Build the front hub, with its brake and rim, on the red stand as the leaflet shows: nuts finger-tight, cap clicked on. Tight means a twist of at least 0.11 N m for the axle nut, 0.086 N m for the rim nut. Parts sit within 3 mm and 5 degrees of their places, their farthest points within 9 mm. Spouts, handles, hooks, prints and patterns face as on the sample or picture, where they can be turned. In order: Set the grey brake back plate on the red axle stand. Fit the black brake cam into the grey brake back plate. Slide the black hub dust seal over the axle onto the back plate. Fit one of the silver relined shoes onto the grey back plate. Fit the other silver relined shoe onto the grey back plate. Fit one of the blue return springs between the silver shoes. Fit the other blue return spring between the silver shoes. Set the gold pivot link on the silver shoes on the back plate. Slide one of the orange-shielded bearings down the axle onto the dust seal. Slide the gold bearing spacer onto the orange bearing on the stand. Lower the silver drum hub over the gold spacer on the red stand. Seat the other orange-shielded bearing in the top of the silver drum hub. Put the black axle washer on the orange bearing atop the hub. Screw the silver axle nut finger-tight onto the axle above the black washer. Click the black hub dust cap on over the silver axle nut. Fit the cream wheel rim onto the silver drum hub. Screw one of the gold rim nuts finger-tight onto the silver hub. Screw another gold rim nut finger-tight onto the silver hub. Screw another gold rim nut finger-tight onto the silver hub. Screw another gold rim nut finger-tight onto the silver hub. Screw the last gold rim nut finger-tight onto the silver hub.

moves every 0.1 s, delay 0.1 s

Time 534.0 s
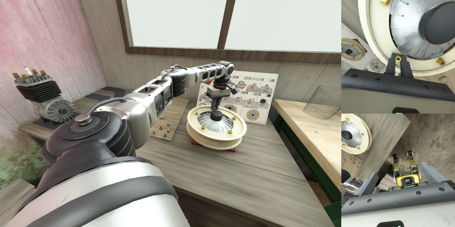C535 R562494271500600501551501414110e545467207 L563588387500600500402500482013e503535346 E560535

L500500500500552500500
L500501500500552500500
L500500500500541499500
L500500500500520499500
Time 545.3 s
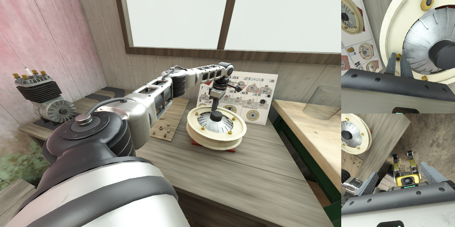C535 R562495271500600501551501414110e545466207 L563589387500600500430500429013e503536346 E560535

L500500500500557500500e498498501
L500500500500557499500
L500500500500557500500
L500500500500557500500
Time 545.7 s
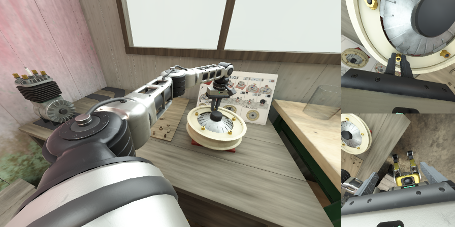C535 R562494271500600501551501414110e545466207 L563589387500600500400500504013e503535346 E560535

L500500500500554499500
L500500500500534500500
L500500500500513500500
hold
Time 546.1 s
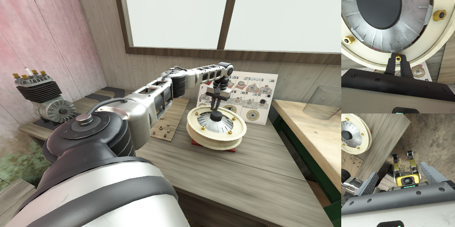C535 R562494271500600501551501414110e545466207 L563589387500600500426500568013e503536346 E560535

hold
L500500500500500500510
L500500500500500500508
hold
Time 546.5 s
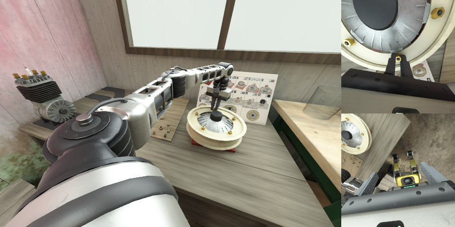C535 R562495271500600501551501414110e545466207 L563589387500600500428500569013e503536346 E560535

hold
L500500500500496499500
L500500500500478500500e497497501
L500500500500458500500
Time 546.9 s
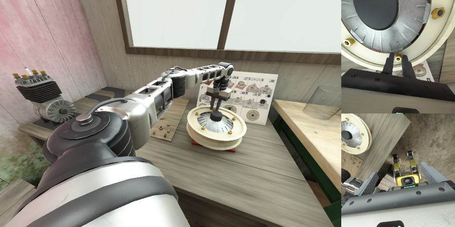C535 R562495271500600501551501414110e545466207 L563589387500600500426501568021e503536346 E560535

L501500500500449500500
L500500500500447500500
Re500501500 L500500500500446500500e500498500
L500500500500446500500
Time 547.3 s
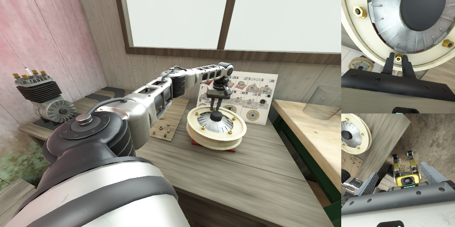C535 R562494271500600501551501414110e545466207 L563589387501600500400501507021e503536346 E560535

L500500500500446500500
L499500500499447500500
L500500500499447500500
Re500501500 L500500500500446500500e500498500
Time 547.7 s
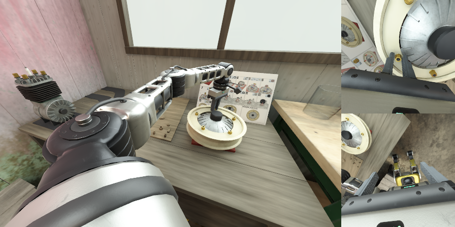C535 R562494271500600501551501414110e545466207 L563589387501600500425500434021e503535346 E560535

L500500500500446500500
L500499500500446500500
L500500500499446500500
L500501499499447500500
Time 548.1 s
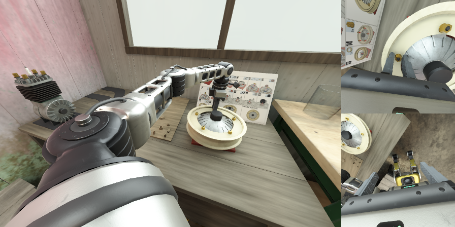C535 R562494271500600501551501414110e545466207 L563588387500600500494500400021e503535346 E560535

L500500500500447500500e499498501
L500500500500450500500
L500500500500468500500
L500500500500488500500
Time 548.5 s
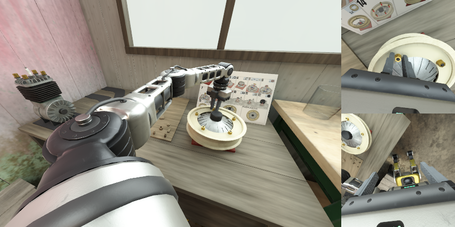C535 R562495271500600501551501414110e545466207 L563589387500600500565500424021e503535346 E560534

L500500500
L500500500500500500479
hold
L500500500
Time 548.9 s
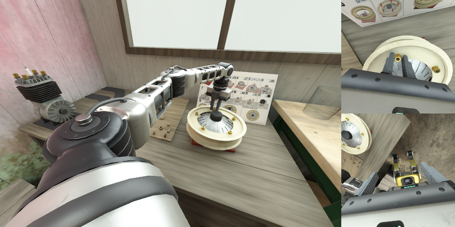C535 R562495271500600501551501414110e545466207 L563589387500600500573500431015e503536347 E560535

hold
L500500500500504500500
L500500500500521500500
L500500500500538500500
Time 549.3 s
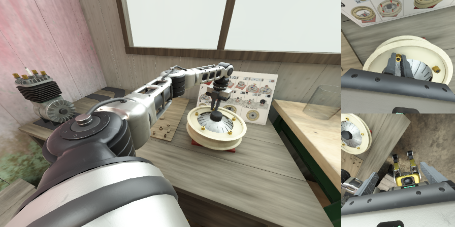C535 R562495271500600501551501414110e545466207 L563589387500600500571500430013e503536346 E560535

L500500500500547500500
Re500501500 L500500500500549500500e500497500
L500500500500550500500
L500500500500550500500
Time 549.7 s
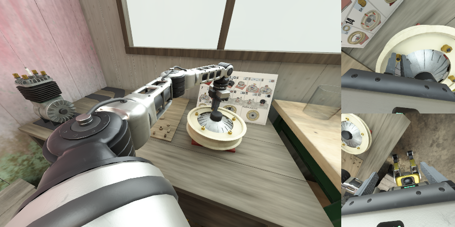C535 R562495271500600501551501414110e545466207 L563589387500600500525500403013e503535346 E560535

L500500500500550500500
L500500500501550500500
L500500500501550500500
L500500500500550500500
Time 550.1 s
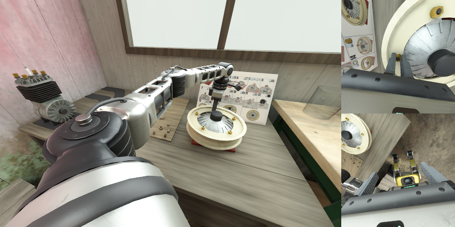C535 R562494271500600501551501414110e545466207 L563589387500600500446500416013e503536346 E560535

L500500500500550500500e499498500
L500500500501550500500
L500500500501549500500
L500500500500546500500
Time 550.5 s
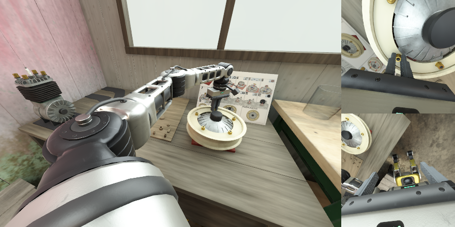C535 R562495271500600500551501414110e545466207 L563589387500600500404500473013e503536346 E560535

L500500500500530500500
hold
hold
hold
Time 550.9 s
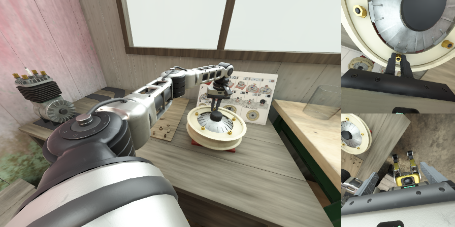C535 R562495271500600501551501414110e545466207 L563589387500600500401500516013e503536346 E560535

L499500500500501500510
L499500500500501500508
hold
hold
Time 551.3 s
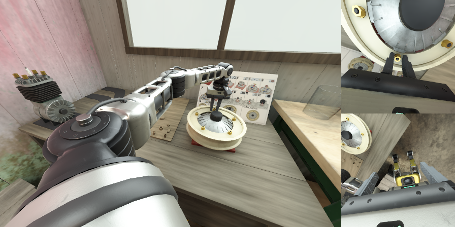C535 R562495271500600501551501414110e545466207 L563589387500600500401500517021e503536346 E560535

L501495500
L501487500
L497480497500500499540
L491477492501500499540e479489507
L481477485501500498540e462490511
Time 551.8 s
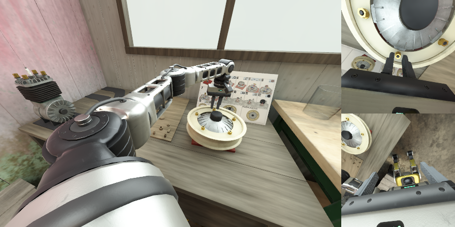C535 R562495271500600501551501414110e545466207 L562585386501600500401501517033e502534347 E560535

L472476477501500497540e450493512
L465477471500500496537e443495509
L462479468500500495500
L460485467500500495500
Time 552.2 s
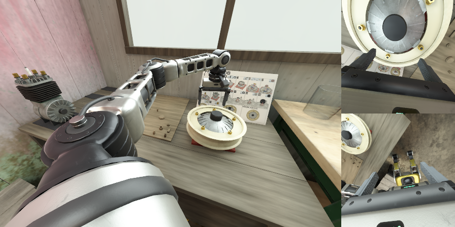C535 R562494271500600501551501414110e545466207 L552574377505600502402505517110e482530351 E560534

L460488467501500495500
L460491466501500496500
L460493466500500496500
L459496466500500496500
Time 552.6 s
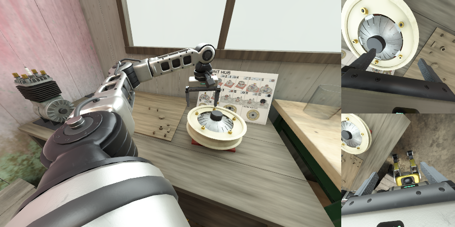C535 R562494271500600500551501414110e545467207 L535568363512599504402512517110e459531350 E560535

L459498466501500495500
L461499467501500495500
L463501468500500496500
L468503473500500497500e464509475
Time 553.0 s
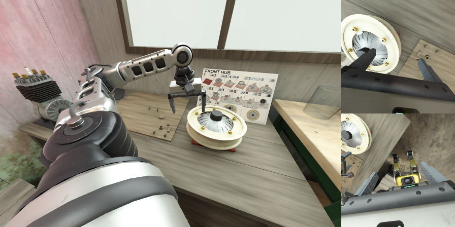C535 R562494271500600500551501414110e545467207 L518567349520598506403518518110e438534342 E560535

L476503480500500498500e473510479
L486501488500500498500e486507487
L494500495
hold
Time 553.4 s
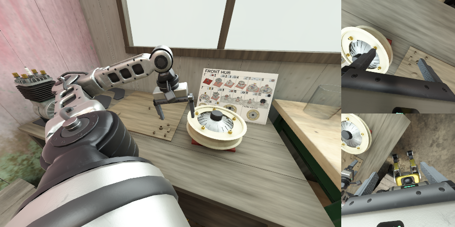C535 R562494271500600500551501414110e545466207 L508568340523597506404522518110e426537333 E560535

hold
hold
hold
hold
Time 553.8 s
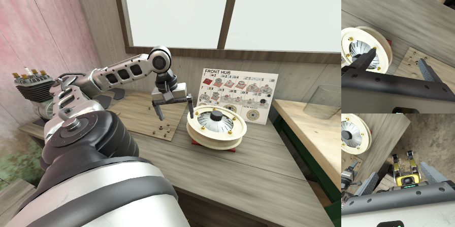C535 R562494271500600501551501414110e545467207 L507568340524597506404522518110e426538333 E560535

hold
hold
hold
hold
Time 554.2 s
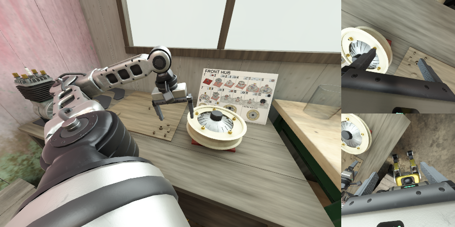C535 R562494271500600501551501414110e545467207 L507568340524597506404522518110e426538333 E560535

hold
hold
hold
hold
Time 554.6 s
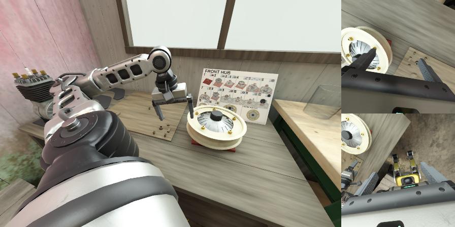C535 R562494271500600501551501414110e545467207 L507568340524597506404522518110e426538333 E560535

done
